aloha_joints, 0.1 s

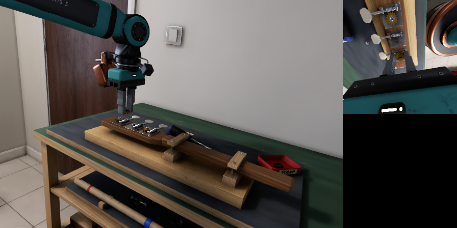R joints 19 -4 105 1 79 -107, 582 -174 133, 1 1 -100, -100 3 -1, 24. Camera 66 -582 335, 86 42 -30, 47 -88 11
[0.328, -0.077, 1.835, 0.012, 1.379, -1.868, 0.22]

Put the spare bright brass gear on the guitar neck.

[0.373, -0.057, 1.845, 0.004, 1.348, -1.886, 0.00]
